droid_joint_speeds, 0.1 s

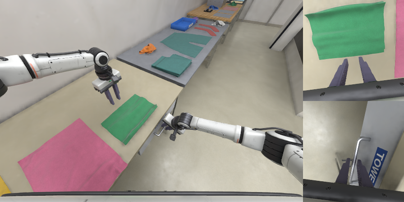R joints 46 31 -85 83 -139 46 -82, 496 -91 685, 34 26 -91, 49 78 40, 23. L joints 89 31 -105 72 94 -75 -84, 560 208 890, 0 0 -100, -82 57 0, 36. Torso joints 409. Base. Head 0 50. Camera 147 0 1373, 64 0 -77, 0 -100 0

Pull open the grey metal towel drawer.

[0.00, 0.00, 0.00, 0.00, 0.00, 0.00, 0.00, 1.00, 0.00, 0.00, 0.00, 0.00, 0.00, 0.00, 0.00, 0.72, 0.000, 0.000, 0.000, 0.00, 0.00, 0.00]
